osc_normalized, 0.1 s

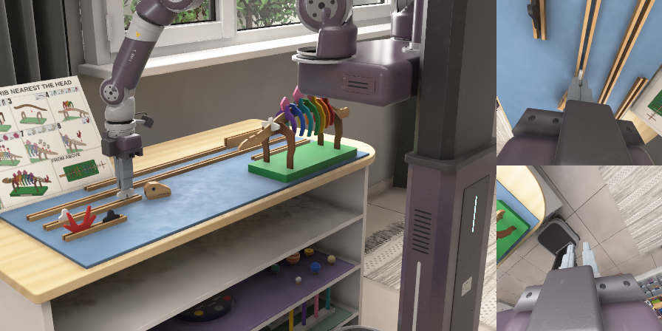R 145 -439 1009, 0 0 -100, -47 -88 0, 16. L 458 427 793, 1 1 -100, 100 -1 1, 5. Base. Camera -695 1192 1280, 66 -68 -31, -72 -69 -2

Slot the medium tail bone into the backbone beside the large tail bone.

[0.000, 0.000, 0.000, 0.000, 0.000, 0.000, 0.65, -0.035, -0.089, 0.093, 0.001, 0.002, -0.100, 1.00, 0.000, 0.000, 0.000]
